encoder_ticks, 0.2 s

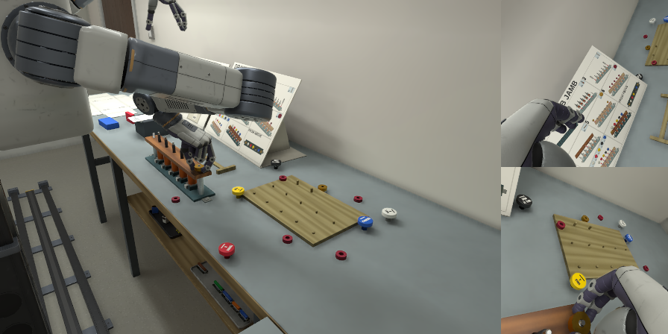R joints 72 12 -104 117 48 -115 148, 389 -30 95, 0 -1 -100, 74 -67 1, 17, tips 16 30 124, 25 62 125, 6 61 125, -10 43 56, -22 42 50. L joints 95 74 -64 96 105 -85 -14, 510 377 432, 0 0 -100, -77 64 0, 96, tips 15 12 123, 21 -106 124, 4 -106 125, -13 -107 122, -28 -104 102. Torso joints 807. Base. Camera -28 -844 509, 54 73 -42, 81 -59 -1
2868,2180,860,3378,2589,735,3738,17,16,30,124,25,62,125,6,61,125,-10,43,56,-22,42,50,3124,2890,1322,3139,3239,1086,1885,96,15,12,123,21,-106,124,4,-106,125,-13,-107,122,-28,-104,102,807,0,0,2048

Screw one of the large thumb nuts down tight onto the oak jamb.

2878,2165,856,3354,2633,732,3794,1,26,65,108,21,44,118,5,44,117,-10,43,56,-21,41,51,3123,2890,1321,3138,3239,1087,1884,96,15,12,123,21,-106,124,4,-106,125,-13,-107,122,-28,-104,102,807,0,0,2048
